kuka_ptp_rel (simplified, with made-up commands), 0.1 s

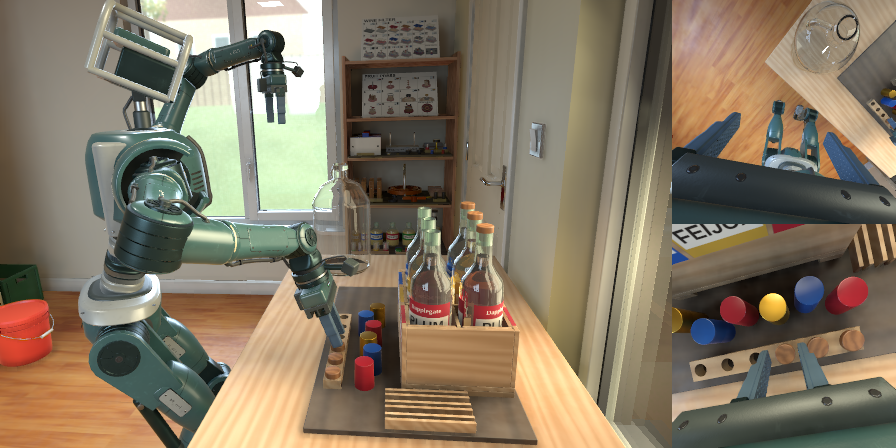R joints 102 98 -124 132 -126 66 72, 331 -415 59, 30 -15 -94, -48 -88 -1, 36. L joints 154 29 -121 88 -38 99 -132, 388 151 460, 0 0 -100, 0 -100 0, 110. Torso joints 381. Base. Camera 30 -1167 509, 36 89 -26, 92 -38 -3

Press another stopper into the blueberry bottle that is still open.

R: PTP_REL {A1 -0.55, A2 -0.54, A3 -0.58, A4 -0.31, A5 -0.81, A6 -0.81, A7 0.81}
